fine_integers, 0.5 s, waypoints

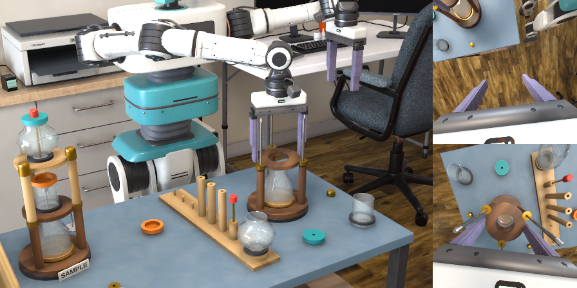R 535 64 152, 0 0 -100, -32 -95 0, 109. L 400 380 259, 0 0 -100, -100 6 0, 100. Base. Camera 1709 -756 779, -81 44 -39, 49 87 -2
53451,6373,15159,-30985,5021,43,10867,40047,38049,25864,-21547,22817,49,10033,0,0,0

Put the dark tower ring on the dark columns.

53451,6373,14359,-31026,4838,64,11862,40064,38126,25976,-21614,22819,28,10033,-26,-5,3
